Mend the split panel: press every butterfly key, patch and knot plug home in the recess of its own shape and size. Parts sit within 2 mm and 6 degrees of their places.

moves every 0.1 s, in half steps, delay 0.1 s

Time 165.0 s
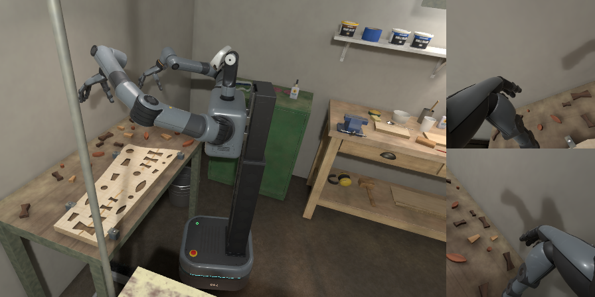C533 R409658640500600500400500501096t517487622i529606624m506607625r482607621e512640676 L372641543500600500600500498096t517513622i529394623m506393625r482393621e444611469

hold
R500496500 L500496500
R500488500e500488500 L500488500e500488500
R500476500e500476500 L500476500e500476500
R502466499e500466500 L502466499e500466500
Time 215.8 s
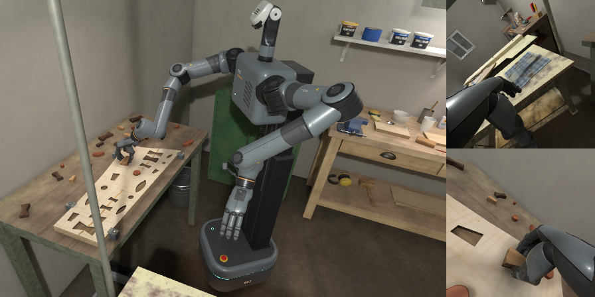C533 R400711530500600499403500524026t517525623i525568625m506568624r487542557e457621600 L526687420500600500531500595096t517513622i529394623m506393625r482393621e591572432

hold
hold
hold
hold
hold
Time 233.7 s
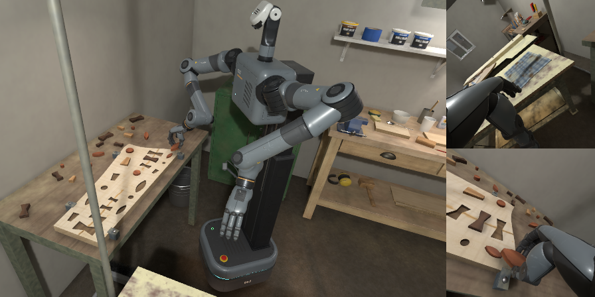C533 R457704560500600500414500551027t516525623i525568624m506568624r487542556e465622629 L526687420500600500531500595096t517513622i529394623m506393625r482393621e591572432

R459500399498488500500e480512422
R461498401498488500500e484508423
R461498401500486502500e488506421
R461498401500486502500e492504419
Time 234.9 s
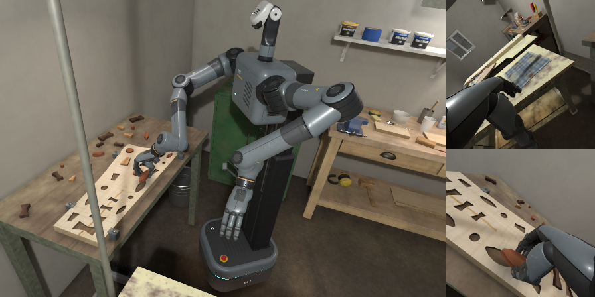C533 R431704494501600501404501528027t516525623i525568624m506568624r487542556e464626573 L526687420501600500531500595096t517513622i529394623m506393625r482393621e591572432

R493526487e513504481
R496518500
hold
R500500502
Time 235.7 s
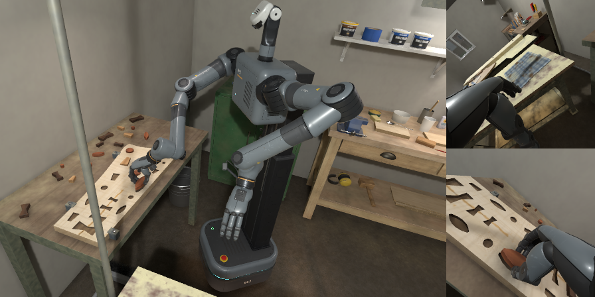C533 R428708489500600500403500525027t516525623i525568624m506568624r487542556e467627567 L526687420500600500531500595096t517513622i529394623m506393625r482393621e591572432

hold
R500506500500502500500
R500512500
R500512500500502502500
R500508502
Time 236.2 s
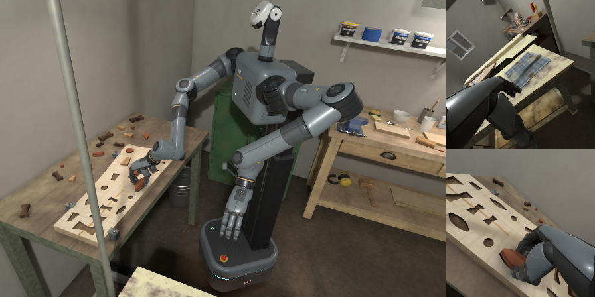C533 R428710488500600500403500526027t516525623i525568624m506568624r487542556e468628566 L526687420500600500531500595096t517513622i529394623m506393625r482393621e591572432

R500508502
R500508502
hold
R500502500
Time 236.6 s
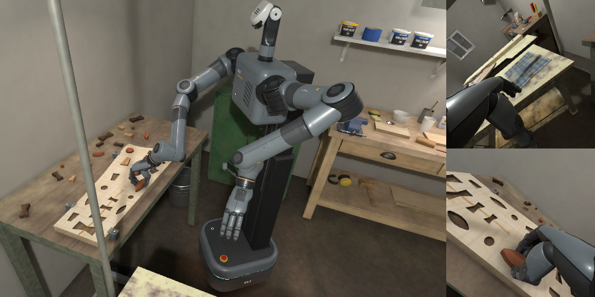C533 R428711489500600500404500526027t516525623i525568624m506568624r487542556e469629565 L526687420500600500531500595096t517513622i529394623m506393625r482393621e591572432

hold
hold
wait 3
R500500500t501506499i500497500m500497500
R500502500t501500500i500499500m500499500
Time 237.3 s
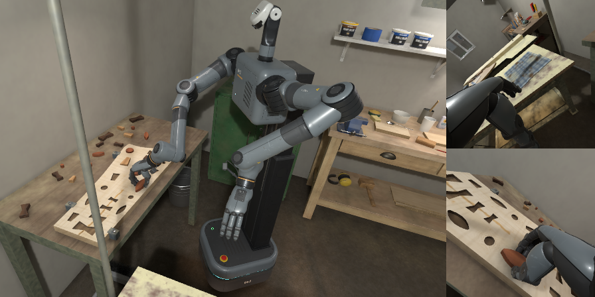C533 R428711489500600500404500526027t516525623i525568624m506568624r487542556e469629565 L526687420500600500531500595096t517513622i529394623m506393625r482393621e591572432

R500500500t500499500i500501500m500501500
R500498500t500498500i500502500m500502500
R500496500t500498500i500503500m500503500
R500494500t500498500i500503500m500503500
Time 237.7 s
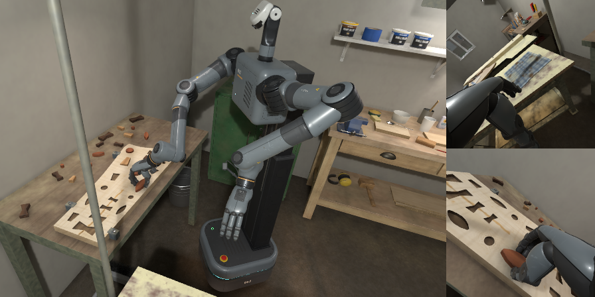C533 R428711489500600500404500526031t516522623i526570624m506570624r487542556e469629565 L526687420500600500531500595096t517513622i529394623m506393625r482393621e591572432

R502488500t500497500m500503500r500500502
R504482500i500502500m500503500r500499505
R518482495500500498500i500502500r500498506
R533490492r500498506
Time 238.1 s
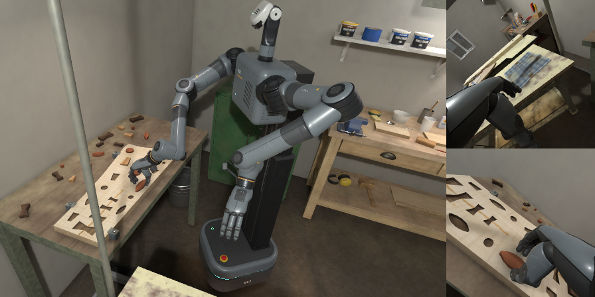C533 R429708488500600500404500526037t516520623i526572624m506573625r487541560e468628566 L526687420500600500531500595096t517513622i529394623m506393625r482393621e591572432

R531500492r500499505
R519508493i500501500r500500504
R508514497
R502516500
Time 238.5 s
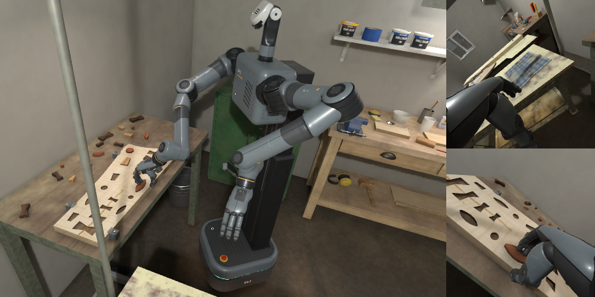C533 R435709487500600500403500526038t516519623i526574625m506574625r487540566e469629566 L526687420500600500531500595096t517513622i529394623m506393625r482393621e591572432

R500512502
hold
hold
hold
R504482504m500501501e485486511
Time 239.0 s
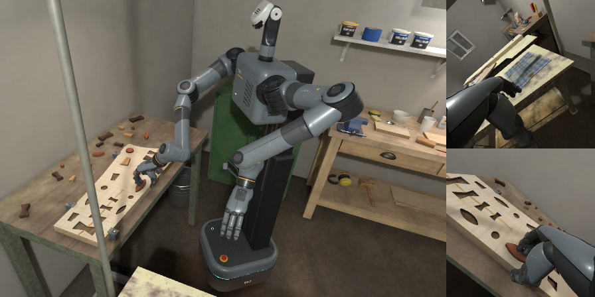C533 R435710487500600500403500526038t516519623i526574624m506574624r487540566e470630565 L526687420500600500531500595096t517513622i529394623m506393625r482393621e591572432

R511458513500498498500i500501501e472476526
R528448534500496498500e462476551
R546452557500494498500e461482569
R557456570500494500500e466484576
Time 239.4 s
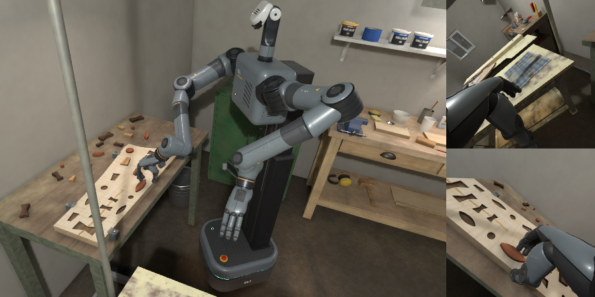C533 R438703490500600499403500525039t516519623i526575625m506575625r487540566e465626571 L525688419501600500531500595096t517513622i529394623m506393625r482393621e591572432

R559458572500494500500
R559460572502494500500
R557462568502494498500
R550468560502496498500e488486549
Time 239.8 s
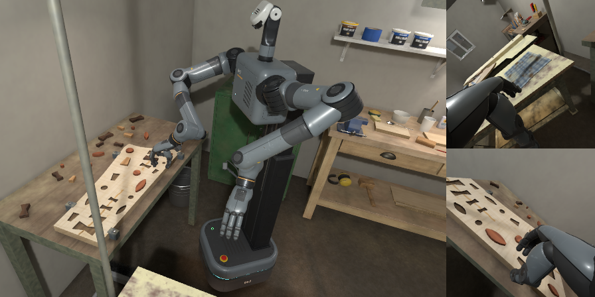C533 R450693506499600499402500520039t516519623i526575625m506575625r487540566e459623588 L526687420500600500531500595096t517513622i529394623m506393625r482393621e591572432

R539474547502496500500
R522484528
hold
hold
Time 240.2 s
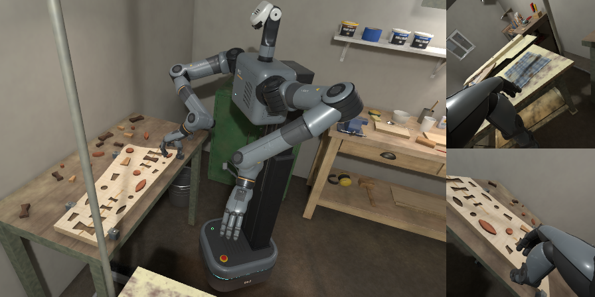C533 R459687516499600499401499517039t516519623i526575625m506575625r487540566e457621596 L526687420500600500531500595096t517513622i529394623m506393625r482393621e591572432

R500502498
hold
hold
R502500502
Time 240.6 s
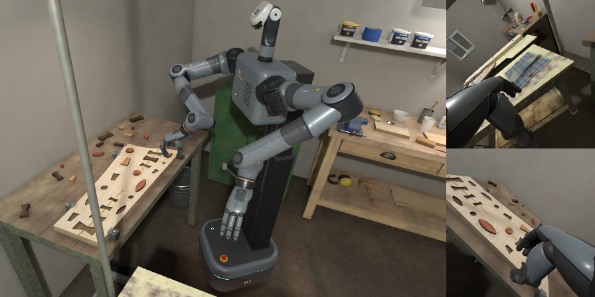C533 R459687516500600500401500517039t516519623i526575625m506575625r487540566e457621596 L526687419500600500531500595096t517513622i529394623m506393625r482393621e591572432

hold
hold
hold
B503500504
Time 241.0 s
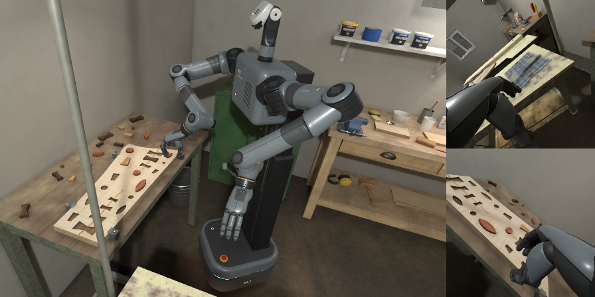C533 R459687516500600500401500517039t516519623i526575625m506575625r487540566e457621596 L526687420500600500531500595096t517513622i529394623m506393625r482393621e591572432

B511500516
B523501536
L496502498 B534502558
R493504491 B541504574
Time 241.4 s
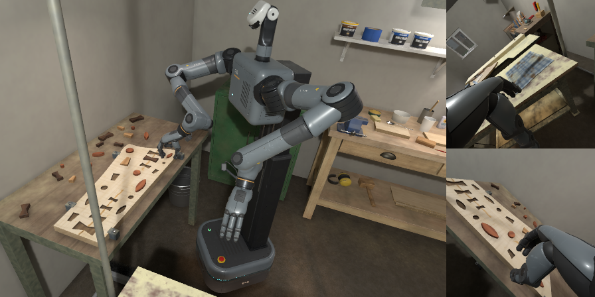C533 R455687510499600500401499513039t516519623i526575625m506575625r487540566e451621592 L526687417500600500527500596096t517513622i529394623m506393625r482393621e589572431

L499504492 B545505579
R503500494 B545505577
L506500500500498502500 B542505568
B535504556
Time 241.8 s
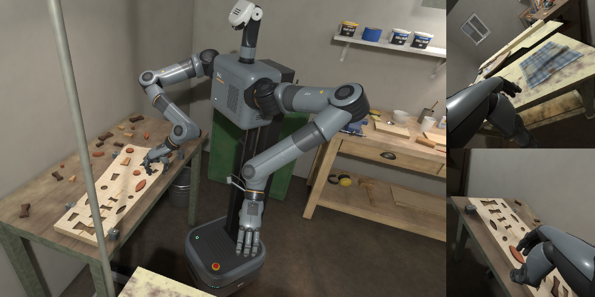C533 R448688479500600500400500492039t516519623i526575625m506575625r487540566e428621561 L537688402500600500506500600096t517513622i529394623m506393625r482393621e596572432

L501498504500500500500 B524503539
R500498504 L498498504 B512503518
L500498504
R503496508 L502496505
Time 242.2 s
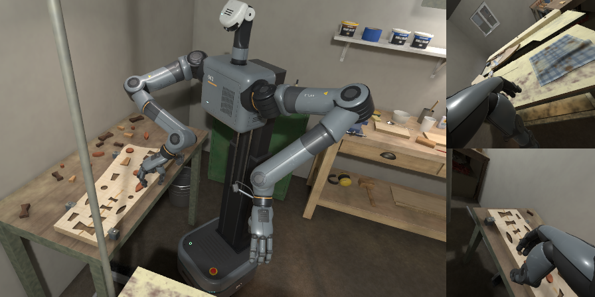C533 R447688464500600500402500482039t516519623i526575625m506575625r487540566e418621540 L543688398500600501496499600096t517513622i529394623m506393625r482393621e601572433

L500496504
hold
hold
hold
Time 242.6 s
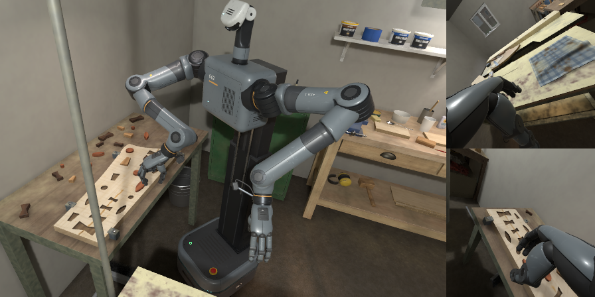C533 R447687466500600500402500482039t516519623i526575625m506575625r487540566e418621541 L543687398500600500496500600096t517513622i529394623m506393625r482393621e600572433

hold
hold
hold
R479504522500502500500t501501500i500497499m500498499 B500500500
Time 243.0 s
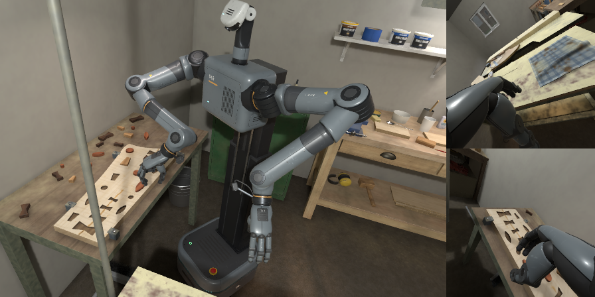C533 R447687466500600500402500482039t516519623i526575625m506575625r487540566e418621541 L543687398500600500496500600096t517513622i529394623m506393625r482393621e600572432

R458508545500506500500t501505500i499493499m500494499
R443512564500508500500e475486572
R434512575500510500500m500495500e475478581
R429512580500512500500t500499500i500501500m500501500e480478590
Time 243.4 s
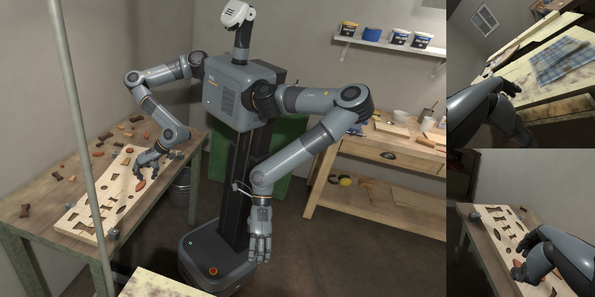C533 R438689476500600500401500487029t517523623i525568624m506569624r487540566e414620551 L543687398500600500496500600096t517513622i529394623m506393625r482393621e600572432

R430512578500512500500t500503500i500499500m500499500e487476588
R431514577500512500500t500501500e493474584
R430514578500512500500t500502500i500499500m500499500e498470582
R430514578500512500500t500507499i500497500m500496500r500500499e503468582
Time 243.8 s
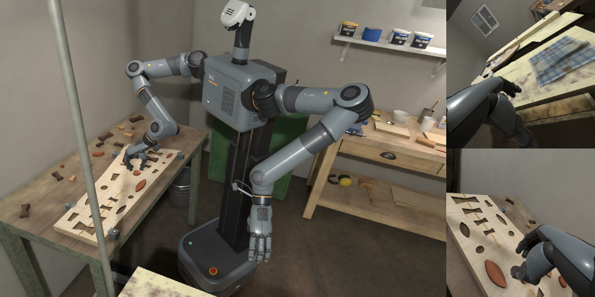C533 R422692494500600499400500496027t517525623i525568624m506568624r487540566e411614570 L543687398500600500496500600096t517513622i529394623m506393625r482393621e600572432

R432512579500514500500t500502500i500501500m500499500r500500501e509470574
R432512579500514500500t500506499i500498500m500497500r500500499e512468567
R430514578500514500500t500497500i500501500m500501500r500500501
R429514576502514501500
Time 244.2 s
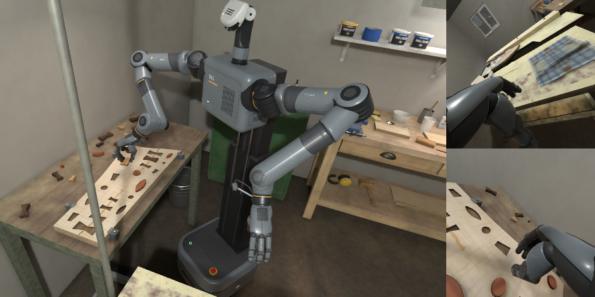C533 R407695511500600499400500506021t517529623i525567624m506566624r487540566e413607587 L543687398500600500496500600096t517513622i529394623m506393625r482393621e600572432

R431512577502514501500
R430512578500514500500
R430512578500514500500e519470541
R430512578500512500500e516474533
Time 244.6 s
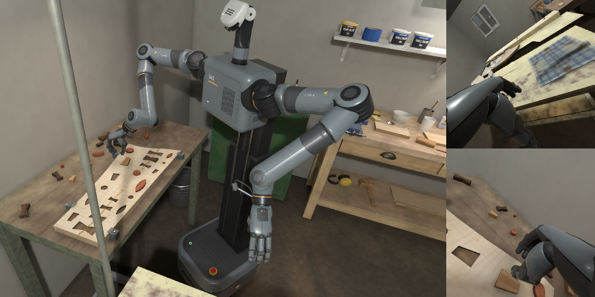C533 R391698529500600500401500517025t517526623i525567624m506567624r487540567e417601599 L543687398500600500496500600096t517513622i529394623m506393625r482393621e600572432

R430514578500512500500e516476529
R433514577500514500500
R431512576500514500500
R431512576500512500500
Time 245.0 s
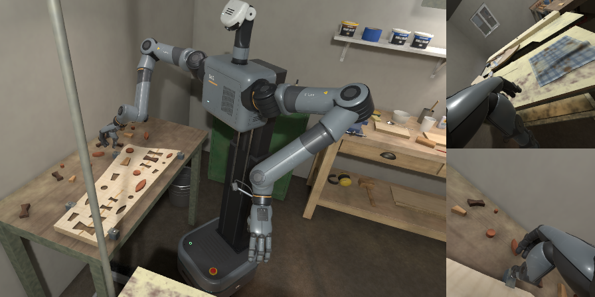C533 R376701546500600500404500527025t517526623i525567624m506567624r487540567e421596606 L543687398500600500496500600096t517513622i529394623m506393625r482393621e600572432

R430512578499512502500
R432512579499512502500
R433514577500510500500
R443520564500510500500
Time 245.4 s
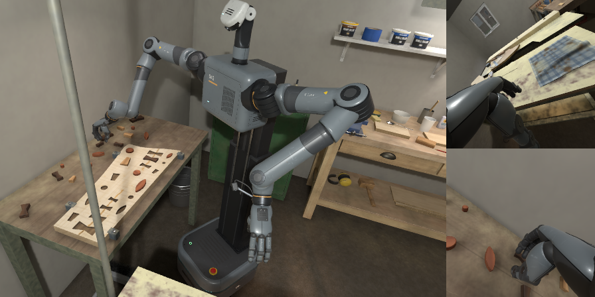C533 R360704563500600499406500535025t517526623i525567624m506567624r487540567e423595609 L543687398500600500496500600096t517513622i529394623m506393625r482393621e600572432

R455526548502508501500e492512488
R475530526502506501500
R492528508
R502518501
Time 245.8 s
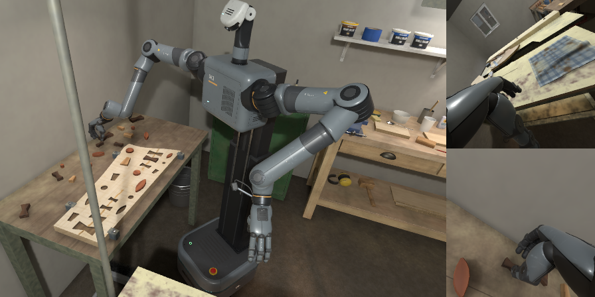C533 R352710572500600499408501540025t517526623i525567624m506567624r487540567e422597607 L543687398500600500496500600096t517513622i529394623m506393625r482393621e600572432

hold
hold
hold
hold
hold
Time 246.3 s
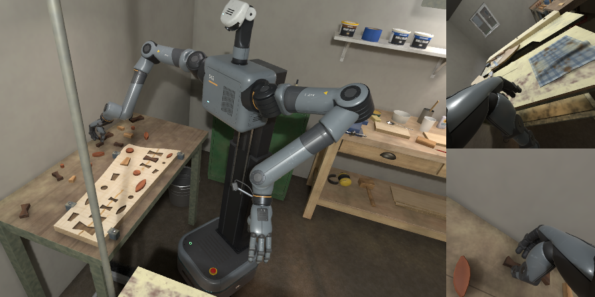C533 R352711572500600500408500540025t517526623i525567624m506567624r487540567e421599606 L543687398500600500496500600096t517513622i529394623m506393625r482393621e600572432

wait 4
R499500497
hold
hold
hold
R500510500500502500500
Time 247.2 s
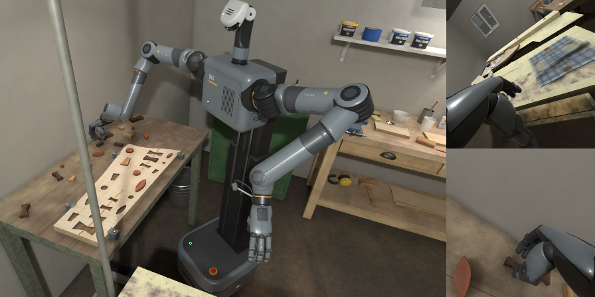C533 R352711572500600500408500540025t517526623i525567624m506567624r487540567e421599606 L543687398500600500496500600096t517513622i529394623m506393625r482393621e600572432

R501520498t500502500i500499500m500498500
R501526498t500504500i500496500m500496500
R500524500m500496500
R500516500i500496500m500496500
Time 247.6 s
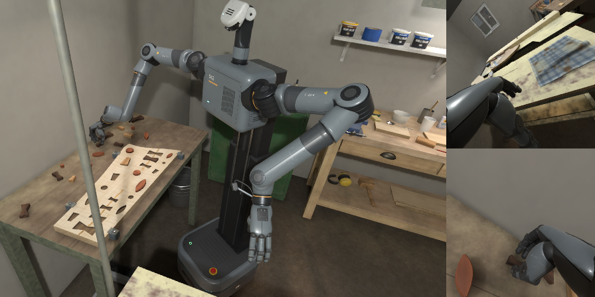C533 R352715571500600500409500541023t517527623i525566624m506566624r487540567e420602605 L543687398500600500496500600096t517513622i529394623m506393625r482393621e600572432

Rt500503500i500496500m500496500
Ri500496500m500496500
Ri500496500m500496500
Rt499503500i500496500m500495500
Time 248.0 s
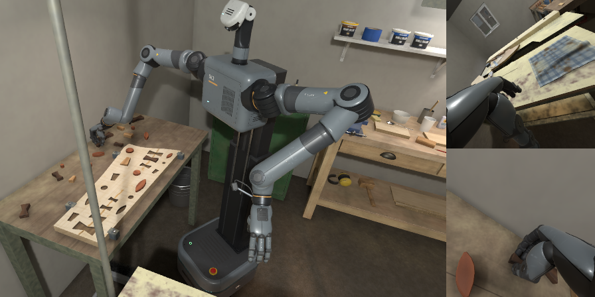C533 R352717571500600500409500541014t517531623i525561624m506561624r487540567e420603604 L543687398500600500496500600096t517513622i529394623m506393625r482393621e600572432

Rt500499500i500499500m500501500
Rt500504499i500499499m500499499r500500499
R500502500t501508498i500498499m500498498r500500497
Rt501511497i500496498m500495498
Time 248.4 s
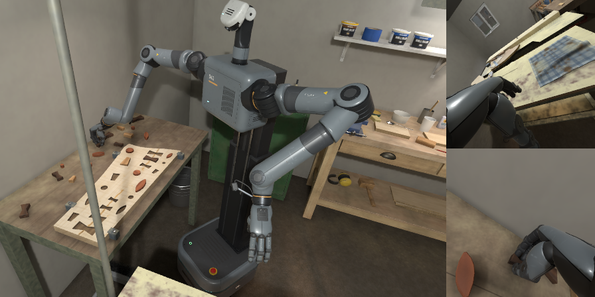C533 R352717571500600500409500541013t517530623i525559624m506559624r487540567e420603604 L543687398500600500496500600096t517513622i529394623m506393625r482393621e600572432

Rr500500497
R500494500t501510497i500494498m500495498r500500497
R500470500499496502500r500500497
R505446494499492502500r500500497
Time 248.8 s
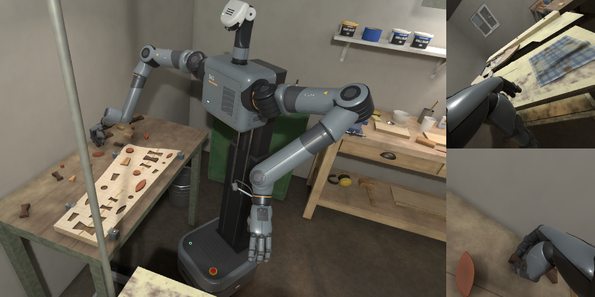C533 R352717571500600500409500541009t517533623i525560624m506558624r487540563e420603604 L543687398500600500496500600096t517513622i529394623m506393625r482393621e600572432

R518440469500478500500r500500497
R529448439498466499500t501510497
R538470420498462499500r500501497
R544492412501464498500e493496490
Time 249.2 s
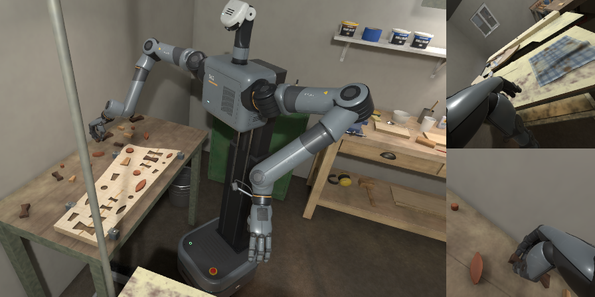C533 R356705564499600499403500526009t517533623i525559624m506558624r487540559e423595609 L543687398500600500496500600096t517513622i529394623m506393625r482393621e600572432

R546500407501464498500e488506482
R544500406500462500500e488510484
R545500408498460499500r500501499e488512484
R547500409498460499500e487510479
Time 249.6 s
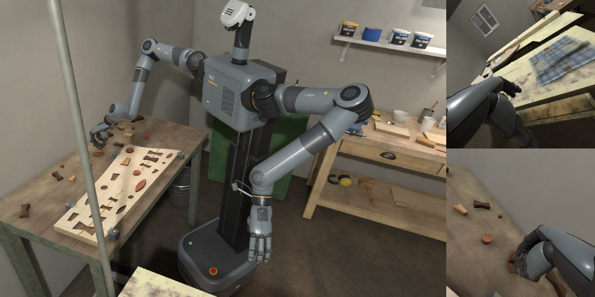C533 R365704544500600500400500498009t517533623i525559624m506558624r487541557e421596606 L543687398500600500496500600096t517513622i529394623m506393625r482393621e600572432

R548502407500458500500
R546500407500458500500
R544498406498458499500
R545500408498460499500
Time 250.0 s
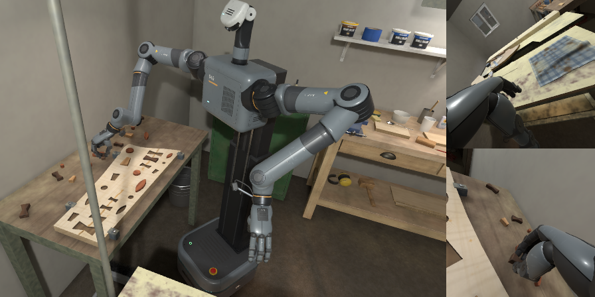C533 R376704524500600500406500466009t517533623i525559624m506558624r487542557e418600601 L543687398500600500496500600096t517513622i529394623m506393625r482393621e600572432

R547500409500460500500e482516457
R547500409500458500500e481514450
R545498408500460500500e482512448
R545500408498462499500e483512444
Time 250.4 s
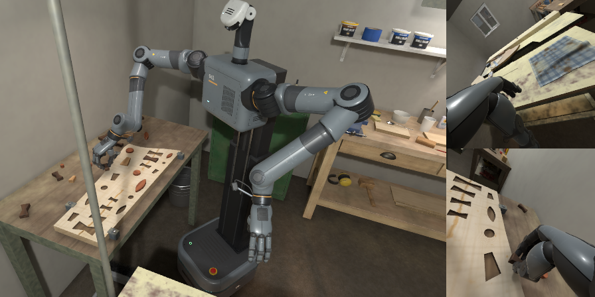C533 R386704503500600500421500439009t517533623i525559624m506558624r487542557e414603592 L543687398500600500496500600096t517513622i529394623m506393625r482393621e600572432

R545500408498462499500
R546498407500462500500
R545500408500464500500
R544498410499466502500e492502429
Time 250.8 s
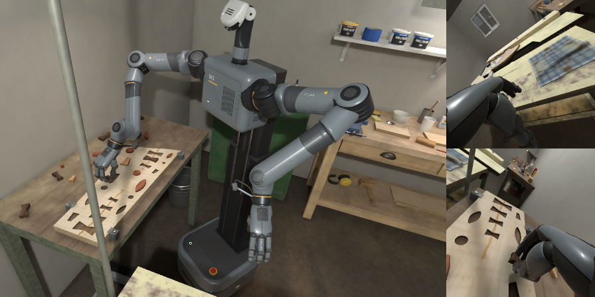C533 R396704483501600500442500418009t517533623i525559624m506558624r487542557e410606578 L543687398500600500496500600096t517513622i529394623m506393625r482393621e600572432

R539500421499472502500
R533502436500478500500
R519514462498486499500
R506522487498492499500
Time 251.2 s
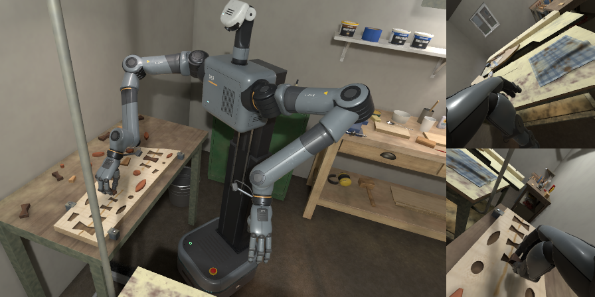C533 R405704465500600500462500408009t517533623i525559624m506558624r487542557e410607563 L543687398500600500496500600096t517513622i529394623m506393625r482393621e600572432

R499518502
hold
R502500501500500500500
hold
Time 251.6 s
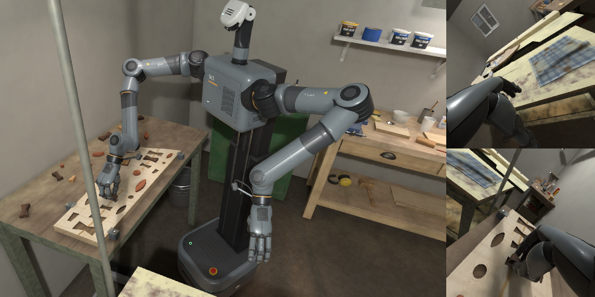C533 R405708464500600499465499406009t517533623i525559624m506558624r487542557e410609561 L543687398500600500496500600096t517513622i529394623m506393625r482393621e600572432

hold
hold
hold
R502502501499492502500
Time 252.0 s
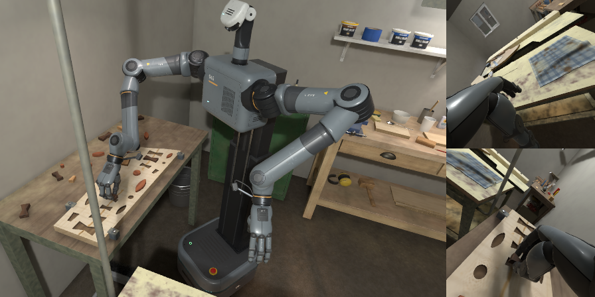C533 R406707463500600499465499406009t517533623i525559624m506558624r487542557e410609561 L543687398500600500496500600096t517513622i529394623m506393625r482393621e600572432

R503504499499488502500
R503506499500492500500
R500508500500496500500
R500508500
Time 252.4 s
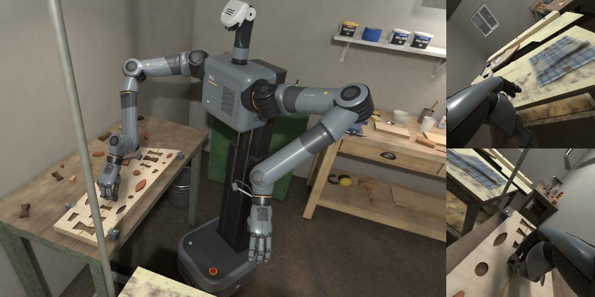C533 R406708463500600499471499404009t517533623i525559624m506558624r487542557e410609561 L543687398500600500496500600096t517513622i529394623m506393625r482393621e600572432

R500508500
R500508500
R499508502
hold
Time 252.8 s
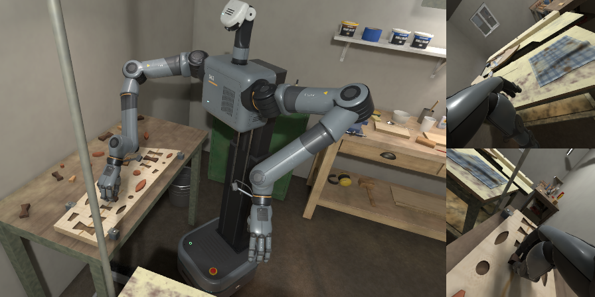C533 R406710463500600499471499404009t517533623i525559624m506558624r487542557e410611561 L543687398500600500496500600096t517513622i529394623m506393625r482393621e600572432

R500502500
hold
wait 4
Rt501505499i500497499m500498499
R500502500t500501500i500499500m500499500
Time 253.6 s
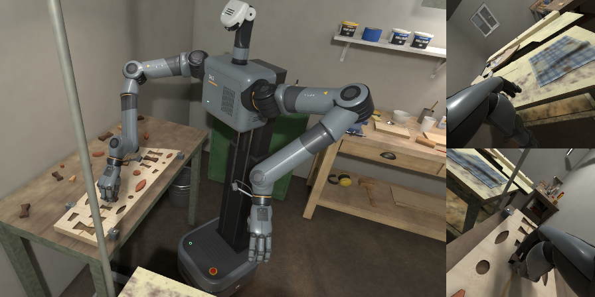C533 R406711463500600499471499404009t517533623i525559624m506558624r487542557e411612561 L543687398500600500496500600096t517513622i529394623m506393625r482393621e600572432

Rt500499500i500501500m500501500
R500498500t500499500i500502500m500502500
R500496500t500498500i500503500m500503500
R500494500
